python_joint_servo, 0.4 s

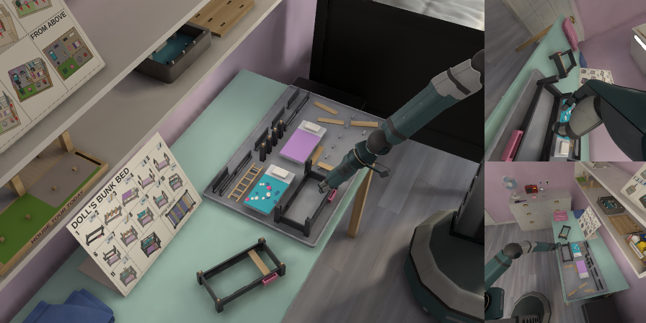R joints 58 68 72 -5 -37, 432 -618 132, -19 -37 -91, 87 -50 2, 16, tips 16 25 124, 16 69 126, 6 43 74. Torso joints 757. Base. Camera 1548 -423 1508, -61 -27 -75, -39 92 -1
arm.servo_j([1.018, 1.184, 1.263, -0.082, -0.642])
arm.gripper.move(0.016)
arm.move_thumb(0.016, 0.025, 0.124)
arm.move_index(0.016, 0.069, 0.126)
arm.move_middle(0.006, 0.043, 0.074)
torso.move(0.757)
base.move(0.000, 0.000, 0.000)

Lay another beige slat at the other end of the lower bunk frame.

arm.servo_j([1.019, 1.185, 1.262, -0.082, -0.643])
arm.gripper.move(0.017)
arm.move_index(0.015, 0.069, 0.126)
arm.move_middle(0.006, 0.044, 0.073)
base.move(-0.086, -0.002, 0.044)
